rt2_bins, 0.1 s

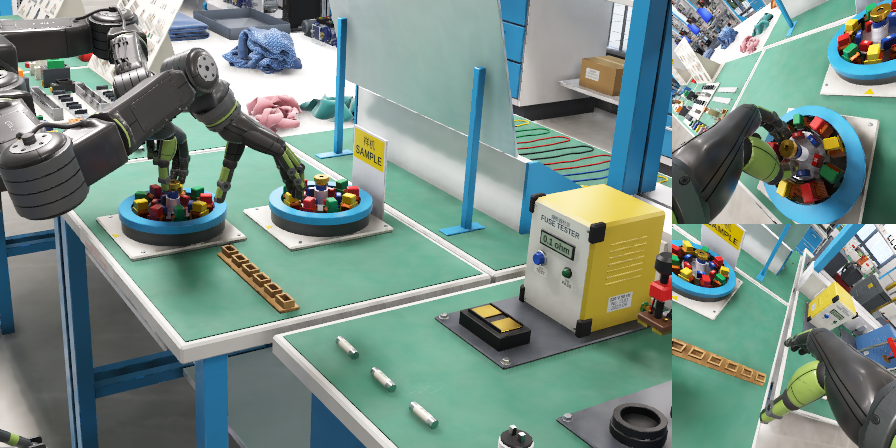R 382 -401 192, 1 1 -100, 99 -16 0, 96, tips 15 -12 123, 21 106 124, 4 106 125, -13 107 122, -28 104 102. L 374 -62 100, 0 -1 -100, -69 -72 0, 36, tips 15 -21 124, 24 -72 125, 6 -73 125, -10 -40 66, -21 -39 59. Base. Camera -258 -1698 733, 48 79 -38, 86 -51 3

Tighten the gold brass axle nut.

0 128 128 128 128 128 128 0 128 128 128 128 128 128 128 128 128 128 128 128 128 128 128 128 128 128 128 128 128 184 128 128 128 128 128 128 128 128 128 128 128 128 128 128 128 128 128 128
